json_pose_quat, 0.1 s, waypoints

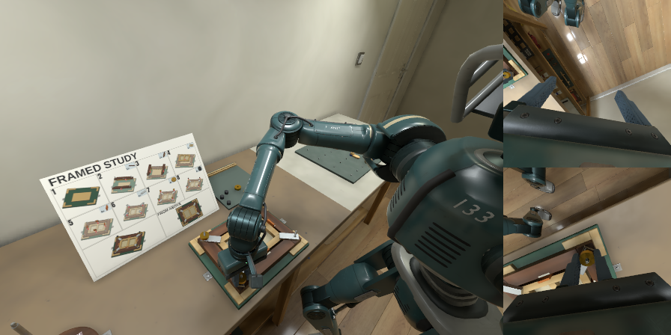R 463 -19 861, 0 0 -100, 86 51 -1, 25. L 349 290 1057, 0 0 -100, 0 100 0, 110. Base. Camera 483 296 1432, -6 -82 -57, -100 3 6
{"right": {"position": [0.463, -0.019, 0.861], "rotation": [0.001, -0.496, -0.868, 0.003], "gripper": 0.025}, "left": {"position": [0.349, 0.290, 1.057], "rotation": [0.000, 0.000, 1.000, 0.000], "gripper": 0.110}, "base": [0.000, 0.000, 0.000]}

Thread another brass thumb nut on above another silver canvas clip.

{"right": {"rotation": [0.001, -0.708, -0.706, 0.002], "gripper": 0.015}}
